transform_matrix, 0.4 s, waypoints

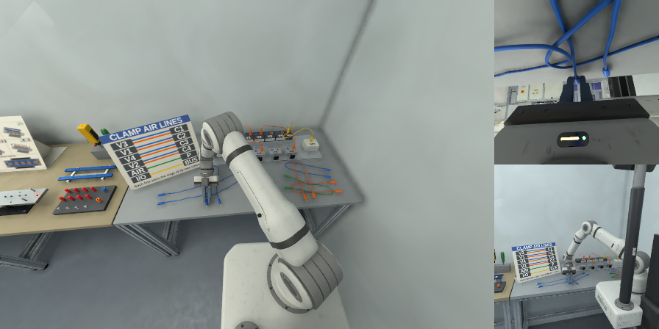R 404 328 24, -73 2 -68, -2 -100 -1, 11. Base. Camera 3 148 755, 65 -3 -76, -4 -100 0
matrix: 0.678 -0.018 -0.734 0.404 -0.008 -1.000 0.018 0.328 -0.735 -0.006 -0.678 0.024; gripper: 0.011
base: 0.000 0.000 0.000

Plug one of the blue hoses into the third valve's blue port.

matrix: 0.877 0.107 -0.468 0.414 0.096 -0.994 -0.047 0.314 -0.470 -0.004 -0.882 0.187; gripper: 0.000
